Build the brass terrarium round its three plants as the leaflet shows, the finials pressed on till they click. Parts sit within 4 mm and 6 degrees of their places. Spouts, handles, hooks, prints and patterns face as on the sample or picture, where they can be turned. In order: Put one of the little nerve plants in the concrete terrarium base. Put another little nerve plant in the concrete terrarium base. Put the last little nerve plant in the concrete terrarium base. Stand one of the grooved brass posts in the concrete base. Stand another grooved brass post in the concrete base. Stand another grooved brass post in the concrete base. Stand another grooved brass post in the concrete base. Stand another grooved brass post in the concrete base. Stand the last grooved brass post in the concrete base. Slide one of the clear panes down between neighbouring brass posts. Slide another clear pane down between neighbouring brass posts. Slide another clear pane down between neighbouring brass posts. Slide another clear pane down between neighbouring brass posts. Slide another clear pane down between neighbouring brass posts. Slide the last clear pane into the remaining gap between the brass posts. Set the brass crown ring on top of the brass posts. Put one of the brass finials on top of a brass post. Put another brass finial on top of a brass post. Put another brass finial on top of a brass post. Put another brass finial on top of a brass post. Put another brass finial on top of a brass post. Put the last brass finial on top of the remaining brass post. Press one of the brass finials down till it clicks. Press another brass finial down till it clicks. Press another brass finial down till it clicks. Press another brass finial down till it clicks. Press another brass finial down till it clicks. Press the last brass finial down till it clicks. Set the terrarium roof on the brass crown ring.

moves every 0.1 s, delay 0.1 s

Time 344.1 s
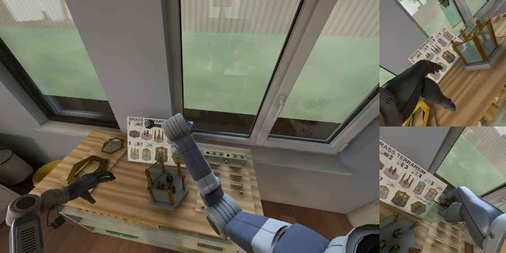C541 R483617358496599513518488598000t515542624i524553625m506553626r490542556l478541551e522619281 L401658319519594528446534423096t515512623i521394624m504394625r487393622l472396602e419634226

R471504499
R483509499
R493511499t507543471i494477487m497476483r500501499
R499509499
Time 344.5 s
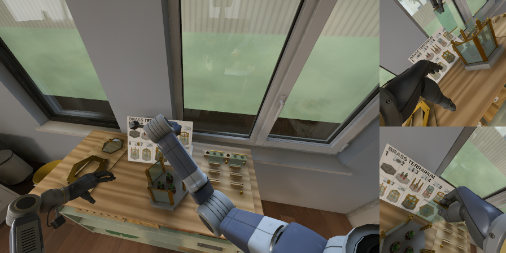C541 R474620358496599513518488598000t515542624i524553625m506553626r490542556l478541551e519618281 L401658319519594528446534423096t515512623i521394624m504394625r487393622l472396602e419634226

R501504499
hold
hold
hold
hold
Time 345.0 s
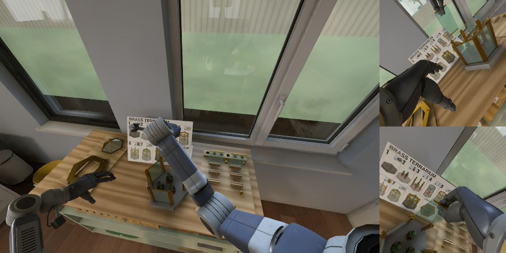C541 R474621358496599513518488598000t515542624i523553625m507553625r490543556l478541551e519618281 L401658319519594528446534423096t515512623i521394624m504394625r487393622l472396602e419634226

hold
R503499499
hold
hold
hold
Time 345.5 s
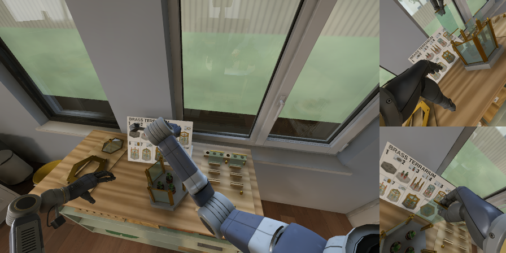C541 R474621358496599513518488598000t515542624i523553625m507553625r490543556l478541551e519618281 L401658319519594528446534423096t515512623i521394624m504394625r487393622l472396602e419634226

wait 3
R501500499
R502501499
R502501499
R502501499
R501502499
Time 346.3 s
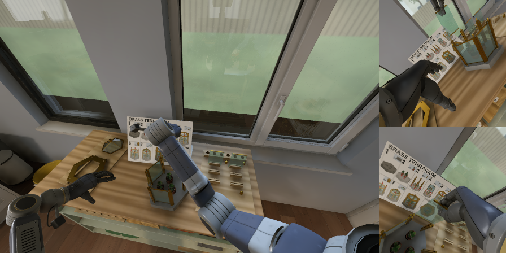C541 R474622358496599513518488598000t515542624i523553625m507553625r490543556l478541551e519619280 L401658319519594528446534423096t515512623i521394624m504394625r487393622l472396602e419634226

R501503499
R501504499
R501504499
R501504499
